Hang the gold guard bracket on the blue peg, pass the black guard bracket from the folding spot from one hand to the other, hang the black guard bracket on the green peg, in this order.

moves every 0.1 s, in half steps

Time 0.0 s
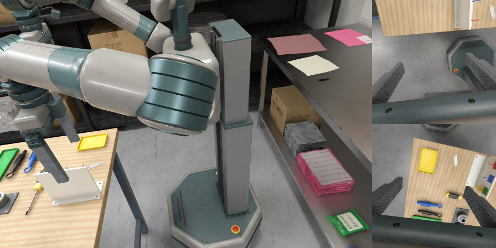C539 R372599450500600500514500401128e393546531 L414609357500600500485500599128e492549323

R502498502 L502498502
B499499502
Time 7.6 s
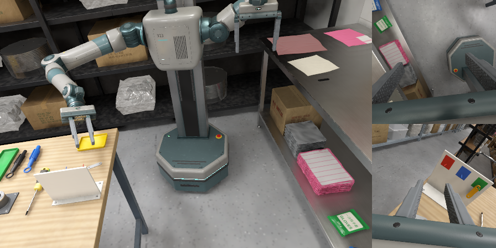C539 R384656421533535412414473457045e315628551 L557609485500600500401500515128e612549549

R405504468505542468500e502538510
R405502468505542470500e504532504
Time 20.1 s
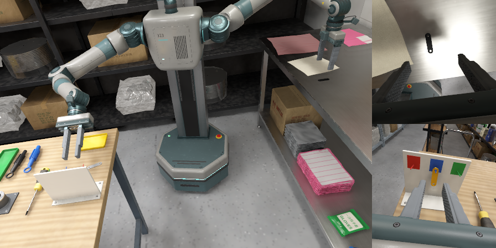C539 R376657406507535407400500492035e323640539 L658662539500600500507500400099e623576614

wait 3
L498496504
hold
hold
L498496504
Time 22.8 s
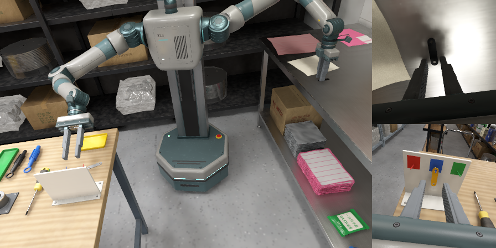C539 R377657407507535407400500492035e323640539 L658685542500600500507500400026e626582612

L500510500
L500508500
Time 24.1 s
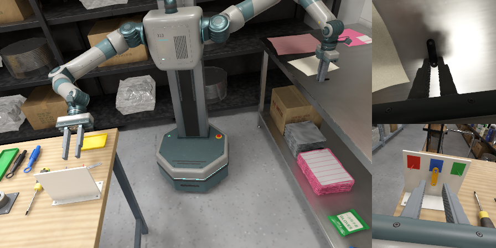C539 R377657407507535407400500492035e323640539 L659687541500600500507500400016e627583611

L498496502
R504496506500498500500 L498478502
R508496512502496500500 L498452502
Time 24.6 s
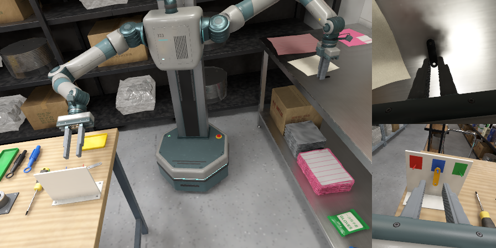C539 R378657408509536407400500490035e323639540 L658681541500600500508500400016e626580613

R525490529506488502500 L462412487498502510500
R531488533506486502500 L433426473498504518500
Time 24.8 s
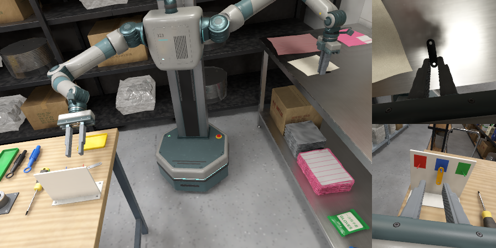C539 R380656410512537408401500487035e322638540 L657674541498600500507500400016e624578614

R537486535508482502500 L401446460497506526500
R541486539508480502500 L379462450497508532500e512514482
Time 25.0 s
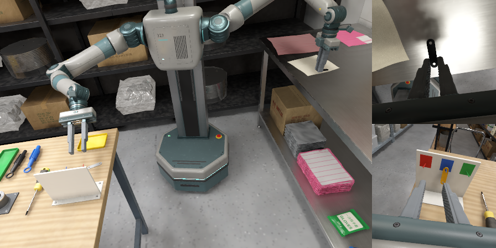C539 R382655412515539409401499483035e321636541 L650669538493600499506499400016e624577613

R545486541508480500500 L365472445497510536500
R545486543508480500500 L359476441497510538500
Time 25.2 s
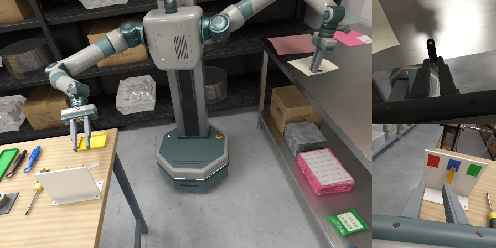C539 R386654415520541411403499478035e320634542 L640667533484599499504499400016e625578612

R545486545508480500500 L355478441497510538500
R545484545508480500500e490468508 L355478443499510536500
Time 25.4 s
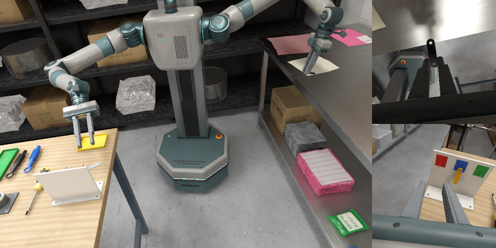C539 R390653418525543413404500473035e319632543 L629665528474597499501499400016e627580610

R547486545508480500500e490468508 L355478441499510536500
R549484545506478498500 L355476443499512536500
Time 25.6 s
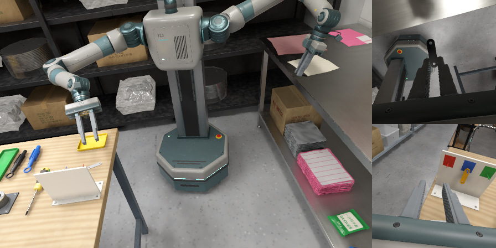C539 R393652422529545415405500468035e319630543 L618664523465594499498499400016e628582606

R549484545506478498500 L355476443499512536500
R549484545506478498500 L355476443499512536500
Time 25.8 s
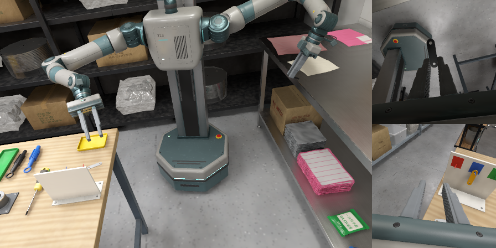C539 R397651425534546418408501462035e318628544 L607662519457590501495498400016e631585602

R549484545504478498500 L355476445499512536500
R551484545504478498500 L357474445499512534500
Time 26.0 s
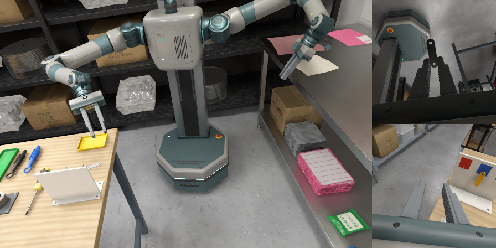C539 R401650429539547421410502457035e317626544 L595660514448586502492498400016e633588596

R551486545504480496500 L357474445501512534500
R549486545502480496500 L357474445501512532500
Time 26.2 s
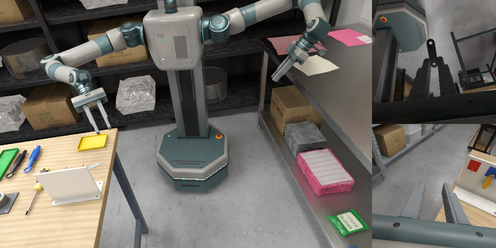C539 R405649432544547423412503452035e317625545 L584658509441581504489497401016e635591590

R549486545502480496500 L357476447501512532500
R549486545500478496500e500484500 L359474447501512532500
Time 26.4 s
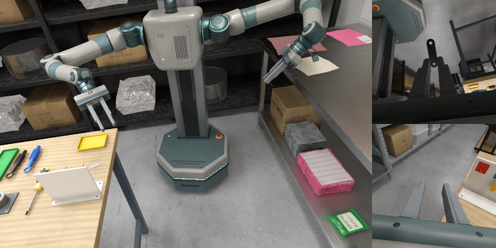C539 R409648435548547426415504447035e317625545 L573657504435575507486497401016e636595582

R551484545500478496500 L359474449503512530500
R551484545500478496500 L359472447503512530500
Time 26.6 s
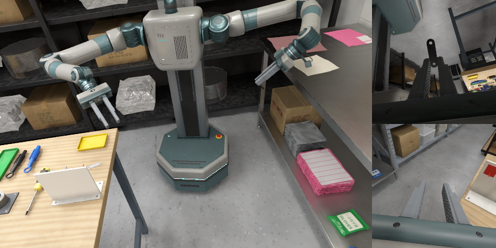C539 R413647439553547429418505442035e317623545 L562655500429570510483496402016e637601574

R551484543498480494500 L359474449503512530500
R553486543498480494500 L359472449503514530500
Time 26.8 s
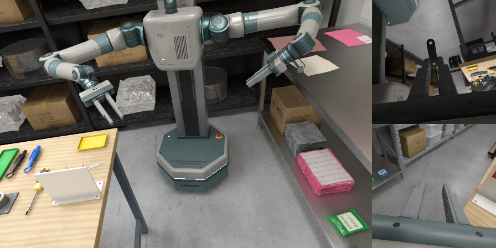C539 R416646441556546431421505439035e317623545 L554653497425565512480496402016e637606564

R553486545496480494500 L361472449505514528500
R553486543496478494500 L361472449505512528500
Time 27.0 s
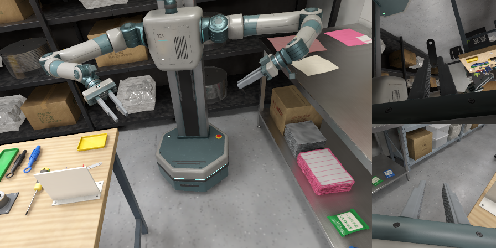C539 R421645445561545435425506434035e317623545 L540651491420557517476495403016e636612554

R551486543496478494500 L361474449507512526500
R551486543494478494500 L361472451507512526500e447572365
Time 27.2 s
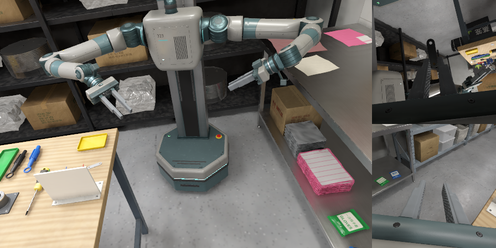C539 R426644449566543438429507429035e317623545 L529649487417551521473495404016e633619543

R551486543494480494500 L361472451507512526500
R551486541492480494500 L361472451507512526500
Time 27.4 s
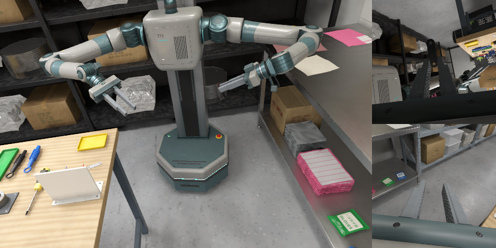C539 R429643452570541441434507426035e317623545 L519647483414545526469495405016e629625532

R551486541492480494500 L363474453509512526500
R549488539490482494500e506504490 L363474453510512524500
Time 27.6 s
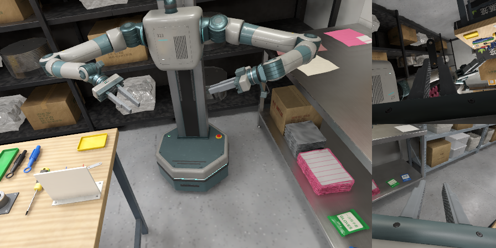C539 R434642455573539444438506422035e317624544 L508645479412538530466495406016e623630522

R549488539490482494500 L363472451512512524500
R547488539490482494500 L363472451512512522500
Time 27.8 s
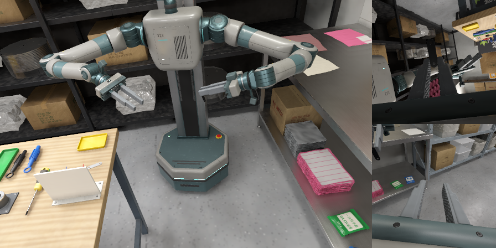C539 R437641458577536447442505419035e317624544 L497643474411531534463496407016e615635512

R545488537490482496500 L363472453514510522500e384550392
R541490533490484496500 L363472453514510522500e380544400
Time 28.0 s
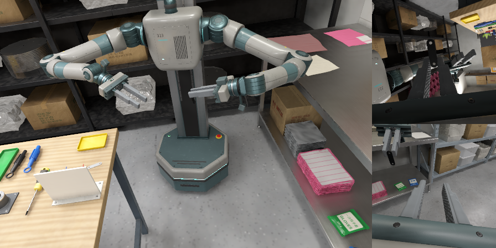C539 R441640460580534450446504416035e318624543 L486641470411524538460497409016e606640503

R537492529492486496500 L365474453514510522500
R532492525492488496500 L371474455514510520500
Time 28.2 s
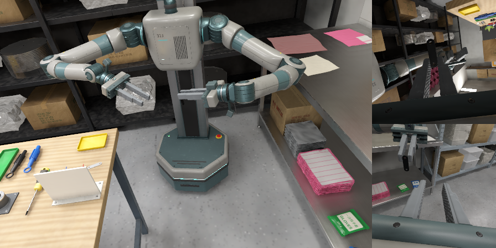C539 R444640463582532452449502414035e318625542 L476639466411517542457498410016e597643495

R526492521 L387476462514508516500
R520494516494494498500 L411480470510506514500
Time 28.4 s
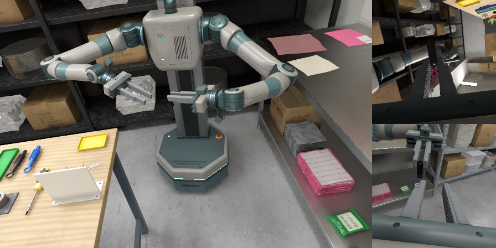C539 R446639464584530454451501413035e319626542 L466637462412511545454499411016e587646489

R514494512496496498500 L442486481
L470492491504500506500
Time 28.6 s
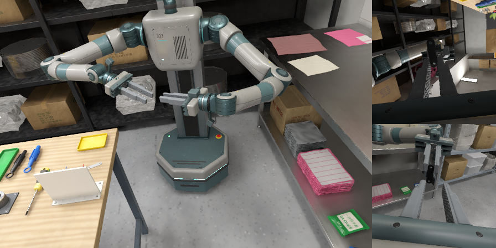C539 R447639465584529455452500412035e319626541 L460636460412507547453500412016e581647486

hold
hold
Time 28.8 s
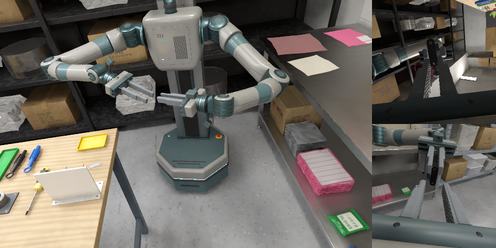C539 R447639465585528455453500412035e319626541 L458636460412506547453500412016e579648485

hold
hold
hold
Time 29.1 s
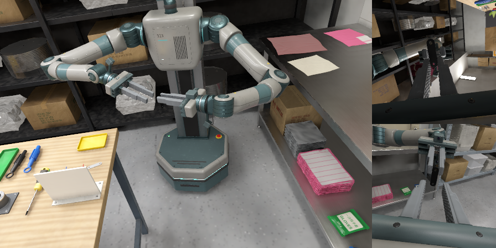C539 R447639465585528455453500412035e319626541 L458636460412506547453500412016e579648485

hold
L502498502
L504498502
hold
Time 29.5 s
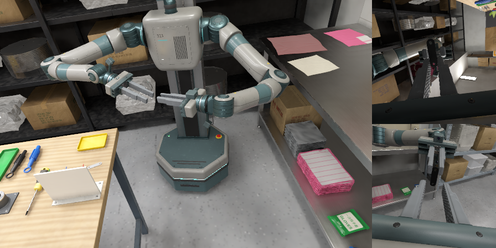C539 R447639465585528455453500412035e319626541 L459636460412506547453500412016e579648485

hold
hold
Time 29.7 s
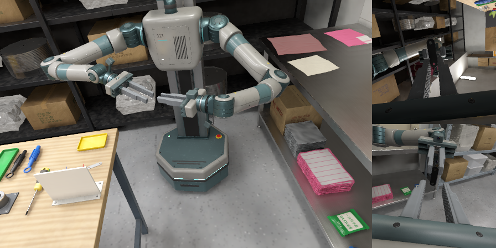C539 R447639465585528455453500412035e319626541 L459636460412506547453500412016e579648486

R522508490500500500497
R542516481500500500494
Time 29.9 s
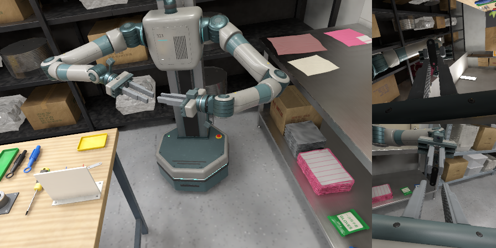C539 R449639465585528455453500412029e319627541 L459636460412506547453500412016e579648486

R559520473
R561520471500500498496
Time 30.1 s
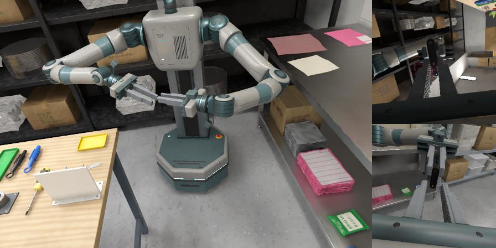C539 R454641462585528455453500412025e323629536 L459636460412506547453500412016e579648486

R554516475e541526447
R544514481 L500498502
